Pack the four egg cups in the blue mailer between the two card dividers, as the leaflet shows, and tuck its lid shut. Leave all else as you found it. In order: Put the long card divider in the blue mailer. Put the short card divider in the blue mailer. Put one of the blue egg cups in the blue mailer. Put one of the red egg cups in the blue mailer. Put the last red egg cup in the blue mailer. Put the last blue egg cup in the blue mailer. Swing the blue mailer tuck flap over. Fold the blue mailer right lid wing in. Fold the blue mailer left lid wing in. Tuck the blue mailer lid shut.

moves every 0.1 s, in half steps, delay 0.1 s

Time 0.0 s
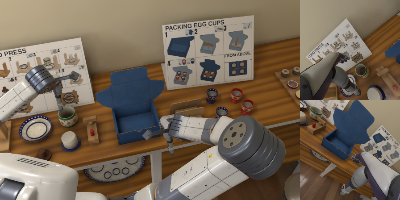C548 R507728406500600500478500598096t515488623i521606624m504606625r487607622l472604602e542625329 L406712448500600500521500402096t515512623i521394624m504394625r487393622l472396602e347693379

hold
R500496500e500496500 L500496500
R500484500e500484500 L500484500e500484500
R500468500e500470500 L500468500e500468500
R500456500e492454500 L500456500e500458500
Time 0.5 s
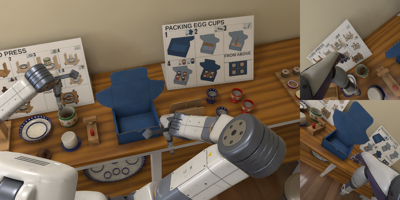C548 R507726406500600500479500598096t515488623i521606624m504606625r487607622l472604602e542624328 L406710448500600500521500402096t515512623i521394624m504394625r487393622l472396602e347692379

R500446500e472436499 L500446500e502452500
R500450500e480442499 L500450500e502454500
R500456500e496454500 L498458500e500458500
R500460500e502460500 L500460500e500460500
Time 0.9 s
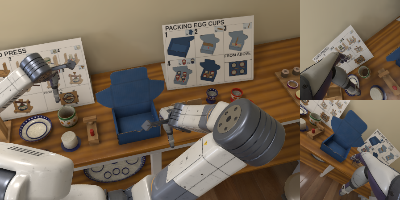C548 R506716406500600500479500598096t515488623i521606624m504606625r487607622l472604602e538612328 L406700448500600500521500402096t515512623i521394624m504394625r487393622l472396602e347682379

R502458500e502460500 L502458500e500458500
R500456500e500456500 L500456500e500456500
R500456500e502458500 L498458500e500456500
R500458500e504460500 L500460500e500458500
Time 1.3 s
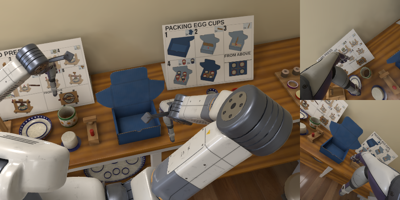C548 R507706406500600500479500598096t515488623i521606624m504606625r487607622l472604602e538604328 L406690448500600500521500402096t515512623i521394624m504394625r487393622l472396602e347674379

R500468500e522476501 L500468500e498464500
R500482500e528490503 L502480500e498474498
Re516500504
hold
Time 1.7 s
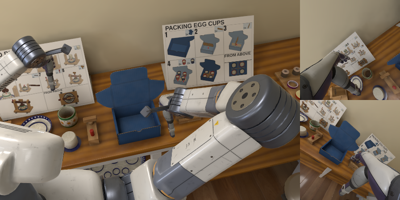C548 R507701406500600500478500598096t515488623i521606624m504606625r487607622l472604602e542598329 L406685447500600500521500402096t515512623i521394624m504394625r487393622l472396602e347666379

hold
hold
R500498500
R502486500e480482495 L500490500
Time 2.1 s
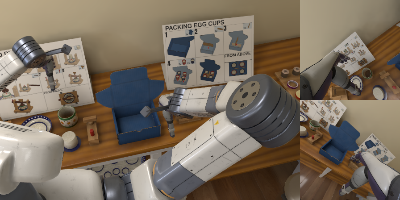C548 R506701406500600500478500598096t515488623i521606624m504606625r487607622l472604602e542598329 L406685448500600500521500402096t515512623i521394624m504394625r487393622l472396602e347666379

R502466500e465472479 L500478500
R500442502e495494452 L498476500
R498424500e546540433
R498428496e568562438 L502494498
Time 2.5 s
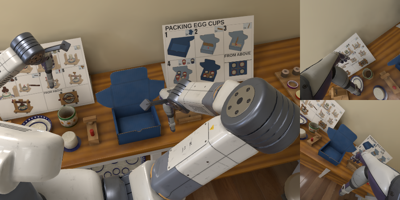C548 R507694407500600500479500598096t515488623i521606624m504606625r487607622l472604602e539595324 L406682448500600500521500402096t515512623i521394624m504394625r487393622l472396602e347664379

R502440498e557558460
R502462500e535538481
R498484502
hold
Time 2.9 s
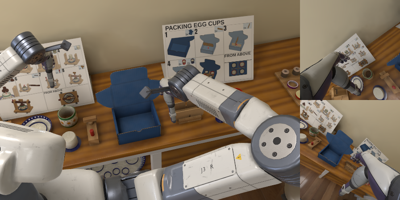C548 R507681406500600500479500598096t515488623i521606624m504606625r487607622l472604602e550606314 L407681447500600500521500402096t515512623i521394624m504394625r487393622l472396602e347664379

R498500500
hold
B500496495
B500486481
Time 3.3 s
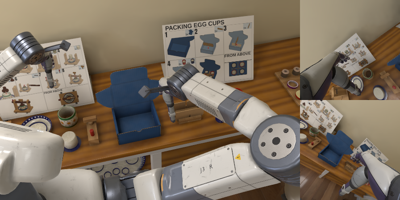C548 R507681406500600500479500598096t515488623i521606624m504606625r487607622l472604602e550606314 L406681447500600500521500402096t515512623i521394624m504394625r487393622l472396602e347664379

B500473463
B501463450
B502460449
B503467458
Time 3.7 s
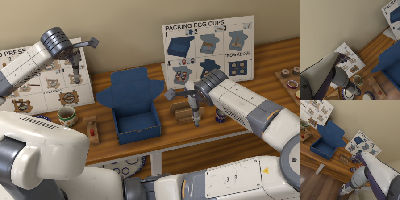C548 R530681400500600500490500599096t515488623i521606624m504606625r487607622l472604602e561606305 L435681452500600500510500400096t515512623i521394624m504394625r487393622l472396602e365664389

B503481475
hold
hold
hold
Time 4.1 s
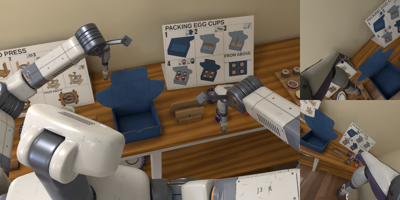C548 R545681396499600500496500600096t515488623i521606624m504606625r487607622l472604602e571607298 L453681455499600500504500400096t515512623i521394624m504394625r487393622l472396602e383663398

hold
hold
hold
hold
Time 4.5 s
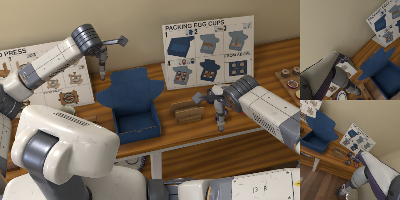C548 R544681396500600500496500600096t515488623i521606624m504606625r487607622l472604602e570606298 L453681454500600500504500400096t515512623i521394624m504394625r487393622l472396602e382664397

hold
L498500500
hold
hold
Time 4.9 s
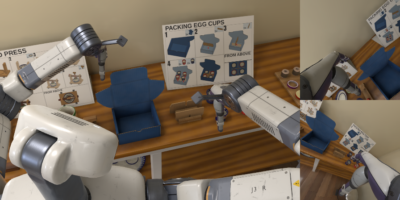C548 R543681396500600500496500600096t515488623i521606624m504606625r487607622l472604602e570606298 L452681454500600500504500400096t515512623i521394624m504394625r487393622l472396602e382664397

Lr500502500
Li501500500m501500500r500520501l501508504
Li502500500r501552487l503537506
Li502500500m502500500r502561457l507561486
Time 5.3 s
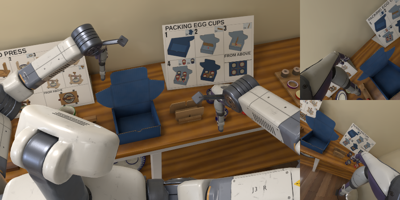C548 R543681396500600500496500600096t515488623i521606624m504606625r487607622l472604602e570606298 L452681454500600500504500400096t515512623i522395624m505394625r488408623l473402605e382664397

Lr502540448l506552460
Lr502512462l504525456
Lr501501488l500503475
Lr500500498l500500492
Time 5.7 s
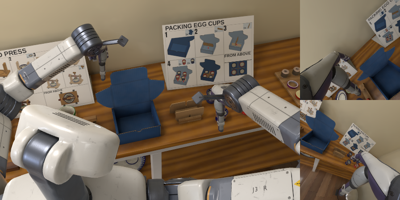C548 R544681396500600500496500600096t515488623i521606624m504606625r487607622l472604602e570606298 L452681454500600500504500400096t515512623i523394624m506394625r490460569l479462567e382664397

Lr500500498l501500498
Rr500499500 Lr500500497l500500496
Ri501500500m501500500r500480501l501492504 Ll500499497
Ri502500500m502500500r501448487l503463506 Ll500500498
Ri502500500r502438457l507439486
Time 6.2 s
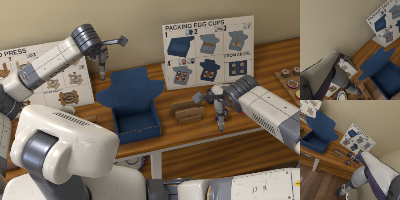C548 R544681396500600500496500600096t515488623i521606624m504606625r487601622l472602603e570606298 L452681454500600500504500400096t515512623i523394624m506394625r490460567l479461560e382664397

Rr502460448l506448460
Rr502488462l504475456
Rr501499488l500497475
Rr500500498l500500492
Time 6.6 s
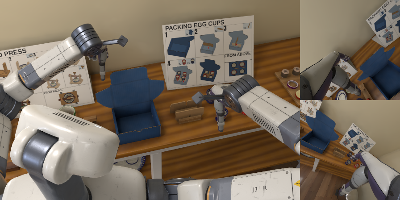C548 R543681396500600500496500600096t515488623i523606624m506606625r490540571l479538571e570606298 L452681454500600500504500400096t515512623i523394624m506394625r490460566l479461560e382664397

Rr500500498l501500498
Rr500500497l500500496e524528499
Rl500501497e548558499
Rl500500498e558576502
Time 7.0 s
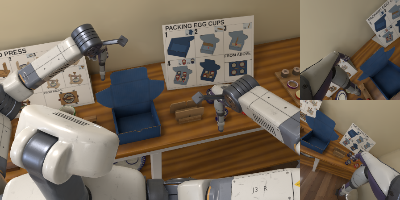C548 R543681396500600500496500600096t515488623i523606624m506606625r490540567l479538562e572608298 L452681454500600500504500400096t515512623i523394624m506394625r490460566l479461560e382664397

Re554578506
Re550580510
Re544580515
Re539580519
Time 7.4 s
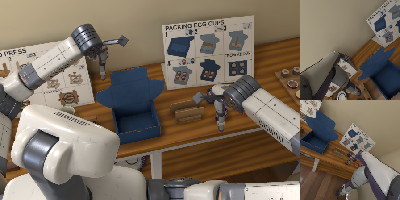C548 R544681396500600500496500600096t515488623i523606624m506606625r490540567l479539560e584625299 L452681454500600500504500400096t515512623i523394624m506394625r490460566l479461560e382664397

Re533576523
Re529574523
Re521558521
hold
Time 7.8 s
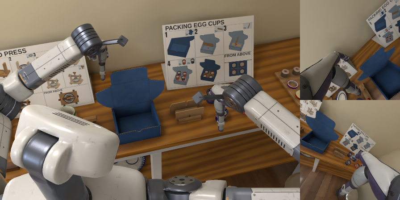C548 R544681396500600500496500600096t515488623i523606624m506606625r490540566l479539560e591641303 L452681454500600500504500400096t515512623i523394624m506394625r490460566l479461560e382664397

hold
hold
hold
hold
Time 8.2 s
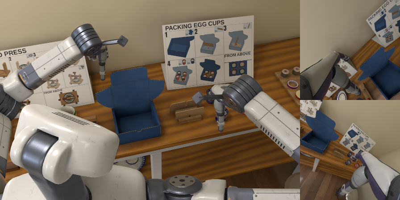C548 R543681396500600500496500600096t515488623i523606624m506606625r490540566l479539560e592644304 L452681454500600500504500400096t515512623i523394624m506394625r490460566l479461560e382664397

R495498526500498500500t500510501i500486501m500489500 L474502503502498492500t500490501i500514501m500511500
R490496556500496500500t500512501i500485501m500488500 L444504506502494484500t500488501i500515501m500512500
R484494579500494500500t500514501i501488500m500488500 L420508512503492476500t500486501i501512500m500512500
R485494587502494500500t500512500i501489500m500488500 L416510515503492474500t500488500i501511500m500512500
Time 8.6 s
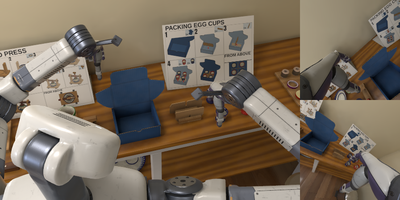C548 R543681401500600500495500600084t515496624i523593626m506597625r490540566l479539560e594650313 L447681455505600501506501400084t515504624i523407626m506403625r490460566l479461560e376666396

R485494593502494500500t500512500i500489500m500488500e479626653 L408510513503490470500t500488500i500511500m500512500
R483492603504494500500t500511500i500495500m500489500e457600651 L396508509505490468500t500489500i500505500m500511500
R479488613504492498500t500504500i500496500m500495500e446568638 L388510511505488466500t500496500i500504500m500505500
R476488617502492498500t500503500m500496500e442538622 L384510514505488466500t500497500m500503500
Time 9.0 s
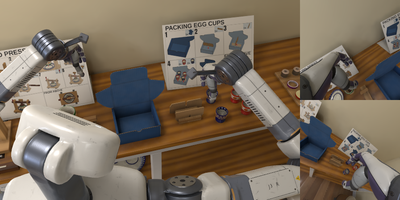C548 R540679421499600502490498600056t515511624i524581625m506583625r490540566l479539560e591673343 L429683458526596505513501401056t515489624i524419625m506417625r490460566l479461560e358675388

R476488617502492498500t500504500i500496500r500501499l500501499 L400510511503490468500t500496500i500504500m500502500r500500499l500499499
R480490617504492498500t500502500i500499500 L424508508503492476500t500498500i500501500l500499500
R484490617506492500500 L454504505502494484500
R485490613506492500500t500499500l500500501 L480502503t500501500
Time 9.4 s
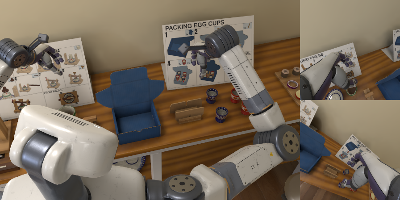C548 R535677446499600502484498599049t515515624i524578626m506579625r490540566l479539559e578679367 L409685460546588510520500402049t515485624i524422626m506421625r490460566l479461559e343683376

R485490601504494500500 Lr500500501
R486492580504496498500r500500501
R492494552504498498500
hold
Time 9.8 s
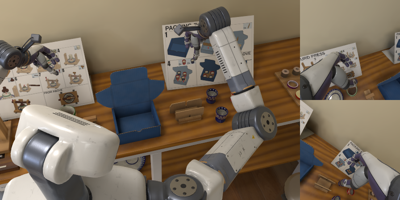C548 R532675466498600504479496598050t515514625i524579626m506579625r490541566l478539560e566676381 L406685461549587510522500402050t515486625i524421626m506421625r490460566l478460560e341683374

R502496504
R504498500502500500500
L500500500
hold
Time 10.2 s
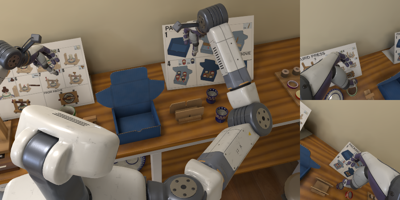C548 R531675469499600505479495598050t515514624i524579626m506579625r490541566l478539560e564676382 L406685461549587511522500402050t515486625i524421626m506421625r490460566l478460560e341683374

hold
hold
R500530498t500505500i500495500m500495500
R498564498t500512500i500488500m500488500
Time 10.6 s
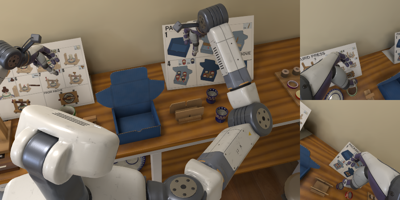C548 R531675469499600505479495598050t515514625i524579626m506579625r490541566l478539560e564676382 L406685461549587511522500402050t515486625i524421626m506421625r490460566l478460560e341683374

R498594496t500512500i500488500m500488500
R498608496t500511500i500494500
R498618494t500504500i500495500m500495500
R498618494t500504500
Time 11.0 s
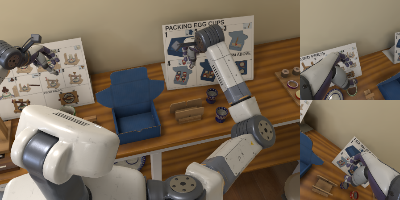C548 R531695469499600505479495598024t515528625i524567626m506566625r490541566l478539560e567685377 L406685461549587510522500402050t515486625i524421626m506421625r490460566l478460560e341683374

R498618494t500505499i499496499m500497499r500500499l501500499e511542468
R498618496t500500499i500499500m501499500
R498616496t499500500
R496612494t500499500
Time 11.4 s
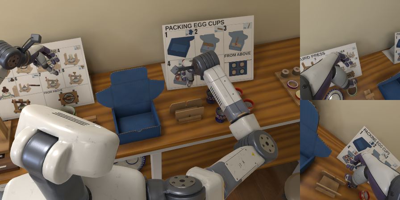C548 R531720468499600505479495598018t515531624i524563625m506563625r490541566l479539559e569695370 L406685461549587511522500402050t515486625i524421626m506421625r490460566l478460560e341683374

R496592496r500500501
R498568496
R500536498
hold
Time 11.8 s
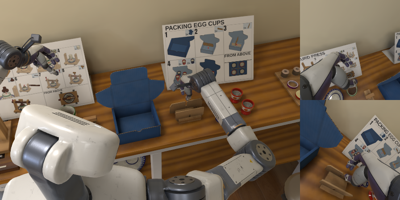C548 R530738467499600505479495598018t515530624i524564626m507564626r490540566l479539559e569702366 L406685461549587511522500402050t515486625i524421626m506421625r490460566l478460560e341683374

R500500500
R500500500
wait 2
R502522500
R504544502
R502552500
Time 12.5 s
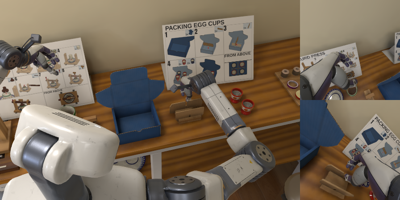C548 R530740467499600505479495598018t515530624i524564626m507564626r490540566l479539559e568703365 L406685461549587511522500402050t515486625i524421626m506421625r490460566l478460560e341683374

R502542500
R500526500
hold
hold
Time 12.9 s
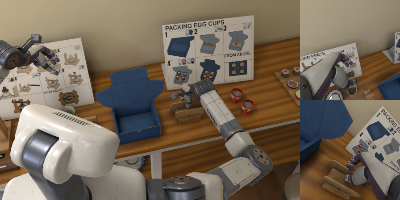C548 R531749467499600505479495598018t515530624i524564626m507563626r490540566l479539559e567706364 L406685461549587511522500402050t515486625i524421626m506421625r490460566l478460560e341683374

hold
Rt500504501i500494500m500494500
hold
Rt500504500i500493499m500494499
Rt500506500i500493500m500494500
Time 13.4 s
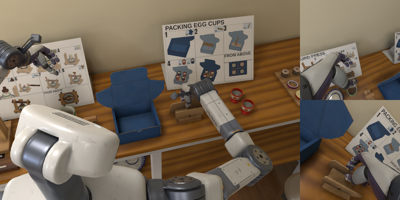C548 R531749467499600505479495598011t515533625i524559626m507559626r490540566l479539559e567706364 L406685461549587511522500402050t515486625i524421626m506421625r490460566l478460560e341683374

Rt500506500m500495500
Rt500505500i499495500m499495500
R500488500t500502499i499497499m499498499
R500464500t501510496i498494497m499496497r500500498
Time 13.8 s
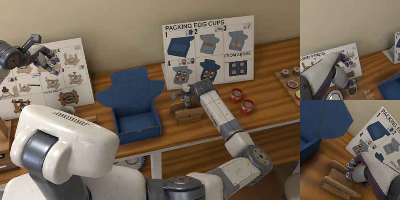C548 R531748467499600505479495598001t515537625i524554626m507554626r490540566l479539559e567706364 L406685461549587511522500402050t515486625i524421626m506421625r490460566l478460560e341683374

R500434500t502518493i498492496m500493496r500500497l500500497
R498408498t502522491i498490496m500491495
R476410487t502520492r500500497
R439430468r500500497l501500498e502482512
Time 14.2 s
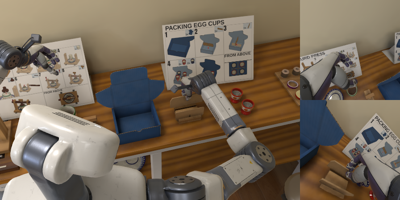C548 R531736467499600505479495598000t515539624i524552625m507553625r490540564l479539557e569702366 L406685461549587511522500402050t515486625i524421626m506421625r490460566l478460560e341683374

R407462453l501501498e492498510
R388486447r500500497l500501498
R380500448
R376504452498500500500r500500497l500500498
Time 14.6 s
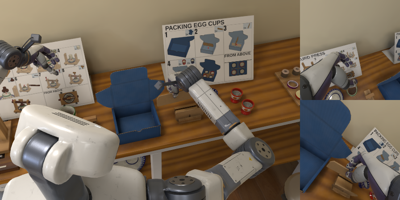C548 R513726458499600506479494598000t515539624i524552625m508553625r491540561l479540554e567701368 L406685461549587511522500402050t515486625i524421626m506421625r490460566l478460560e341683374

R379504458
R383504464r499501498l500501498
R399508471
R421512482
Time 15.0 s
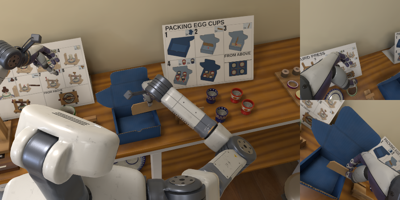C548 R488727449499600505479495598000t515539624i524552625m508553625r490541558l479541552e556707374 L406685461549587510522500402050t515486625i524421626m506421625r490460566l478460560e341683374

R450510492t503520492m498491496r500501499l500501499
R478506497
hold
Rr500502499
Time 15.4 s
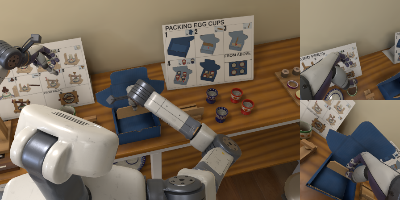C548 R476729447499600505479495598000t515539624i524552625m507553625r490542556l478542551e548710378 L406685461549587511522500402050t515486625i524421626m506421625r490460566l478460560e341683374

hold
hold
R502526500502502502500e508506490
R502552500504504502500e509518480
R504566500504504502500
